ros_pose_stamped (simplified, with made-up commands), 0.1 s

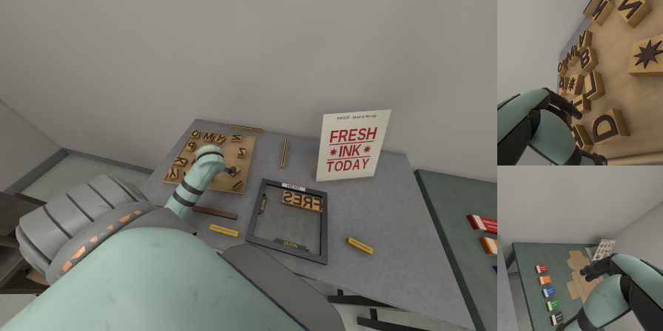R 398 -304 1459, 0 0 -100, 77 -64 0, 81, tips 13 -10 103, 18 89 104, 3 90 105. L 274 416 943, -25 18 -95, -59 -81 0, 38, tips 12 -5 104, 13 -73 105, 5 -37 62. Base. Head 35 50. Camera 72 45 1473, 50 37 -78, 58 -81 -2
right_pose: {position: {x: 0.3984, y: -0.3040, z: 1.4594}, orientation: {x: -0.907, y: -0.422, z: 0.000, w: 0.002}}
right_gripper: {position: 0.0806}
right_thumb: {thumb_x: 0.0126, thumb_y: -0.0103, thumb_z: 0.1033}
right_index: {index_x: 0.0178, index_y: 0.0890, index_z: 0.1043}
right_middle: {middle_x: 0.0034, middle_y: 0.0896, middle_z: 0.1053}
left_pose: {position: {x: 0.2739, y: 0.4164, z: 0.9431}, orientation: {x: -0.939, y: 0.307, z: 0.150, w: 0.048}}
left_gripper: {position: 0.0377}
left_thumb: {thumb_x: 0.0124, thumb_y: -0.0050, thumb_z: 0.1044}
left_index: {index_x: 0.0128, index_y: -0.0735, index_z: 0.1053}
left_middle: {middle_x: 0.0054, middle_y: -0.0370, middle_z: 0.0621}
base: {forward: 0.0000, left: 0.0000, turn_left: 0.000}
head: {pan: 0.619, tilt: 0.873}

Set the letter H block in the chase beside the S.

right_pose: {position: {x: 0.3982, y: -0.3039, z: 1.4596}, orientation: {x: -0.907, y: -0.422, z: 0.001, w: 0.002}}
left_pose: {position: {x: 0.2569, y: 0.4618, z: 0.9397}, orientation: {x: -0.942, y: 0.291, z: 0.160, w: 0.047}}
left_gripper: {position: 0.0376}
left_thumb: {thumb_x: 0.0123, thumb_y: -0.0050, thumb_z: 0.1044}
left_index: {index_x: 0.0119, index_y: -0.0732, index_z: 0.1053}
left_middle: {middle_x: 0.0054, middle_y: -0.0370, middle_z: 0.0623}
head: {pan: 0.618, tilt: 0.872}
